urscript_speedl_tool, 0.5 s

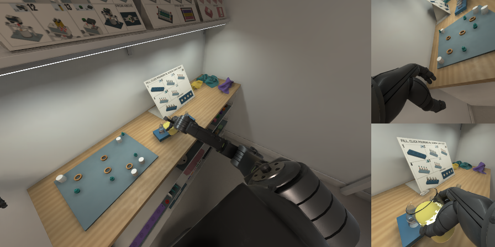R -98 525 530, -60 78 16, 26 0 97, 62, tips 13 4 104, 18 78 106, 4 79 105, -11 79 102, -24 75 92. L -664 522 85, 0 100 0, -9 0 -100, 50, tips 13 -8 105, 20 -71 105, 5 -71 105, -8 -34 56, -18 -33 50. Base. Head -35 44. Camera 1484, 0 69 72, 100 0 0

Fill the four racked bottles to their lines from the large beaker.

speedl(in_tool([0.001, -0.001, 0.001, 0.00, 0.00, 0.00]), a=5) # right
rq_move(106) # right
set_thumb([0.000, 0.000, 0.000]) # right
set_index([0.000, 0.000, 0.000]) # right
set_middle([0.000, 0.000, 0.000]) # right
set_ring([0.000, 0.000, 0.000]) # right
set_little([0.000, 0.000, 0.000]) # right
speedl(in_tool([0.000, 0.000, 0.000, 0.00, 0.00, 0.00]), a=5) # left
rq_move(95) # left
set_thumb([0.000, 0.000, 0.000]) # left
set_index([0.000, 0.000, 0.000]) # left
set_middle([0.000, 0.000, 0.000]) # left
set_ring([0.000, 0.000, 0.000]) # left
set_little([0.000, 0.000, 0.000]) # left
set_base([0.000, 0.000, 0.000])
set_head([0.00, 0.00])
